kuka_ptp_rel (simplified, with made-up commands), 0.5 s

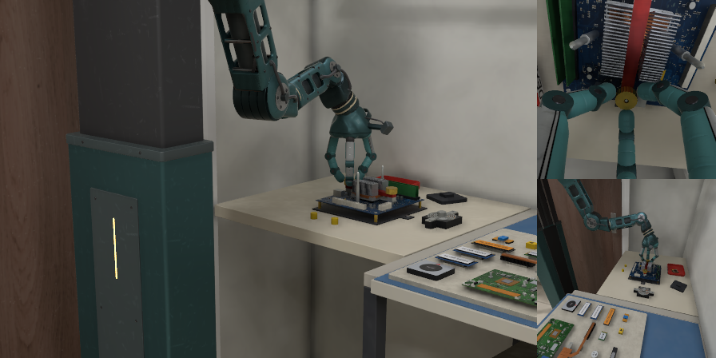R joints -12 16 84 -25 -68 -140, 530 52 64, 0 0 -100, -91 42 0, 28, tips 0 -22 153, 20 11 153, -19 11 153. Torso joints 768. Base. Camera -990 -1037 496, 73 64 -23, 66 -75 -1

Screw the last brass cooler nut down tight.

PTP_REL {A1 0.00, A2 0.04, A3 -0.27, A4 -0.04, A5 0.20, A6 0.10}
GRIP(17.5)
SET_thumb({thumb_x 0.0, thumb_y 5.5, thumb_z 0.0})
SET_index({index_x -3.9, index_y -2.7, index_z -0.1})
SET_middle({middle_x 4.4, middle_y -3.0, middle_z 0.0})
